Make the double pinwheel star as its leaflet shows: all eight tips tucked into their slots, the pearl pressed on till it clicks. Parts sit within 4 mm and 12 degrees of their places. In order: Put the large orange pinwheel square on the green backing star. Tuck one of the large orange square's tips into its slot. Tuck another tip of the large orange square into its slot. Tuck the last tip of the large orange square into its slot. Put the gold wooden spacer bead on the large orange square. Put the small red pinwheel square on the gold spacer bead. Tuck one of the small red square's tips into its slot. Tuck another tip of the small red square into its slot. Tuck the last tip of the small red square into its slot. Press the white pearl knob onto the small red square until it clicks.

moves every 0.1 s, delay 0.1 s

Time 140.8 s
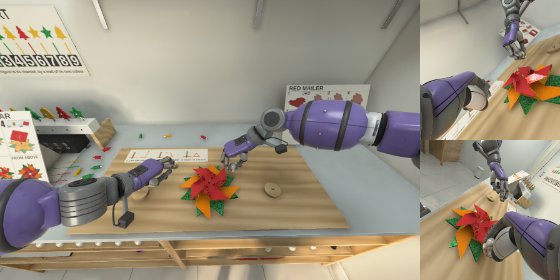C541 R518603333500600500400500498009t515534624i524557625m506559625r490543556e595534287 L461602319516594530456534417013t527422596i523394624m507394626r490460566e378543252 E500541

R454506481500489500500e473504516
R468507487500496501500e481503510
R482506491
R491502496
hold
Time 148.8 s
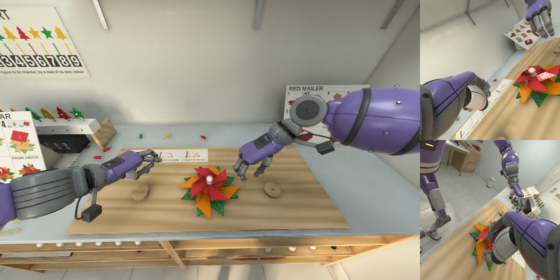C541 R530588315500600500401500484024t515527624i524567625m506566625r490540566e608527274 L449594319516594530457534416013t527422596i523394624m507394626r490460566e374536239 E500541

hold
hold
hold
hold
hold
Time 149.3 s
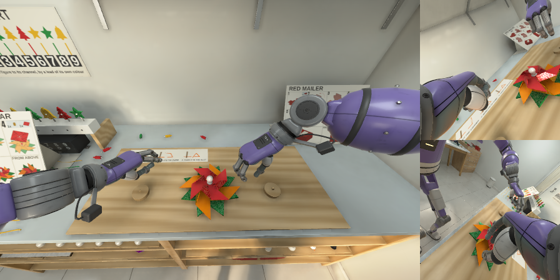C541 R530588315500600500401500484024t515527624i524567625m506566625r490540566e608527274 L449594319516594530457534416013t527422596i523394624m507394626r490460566e374536239 E500541

done
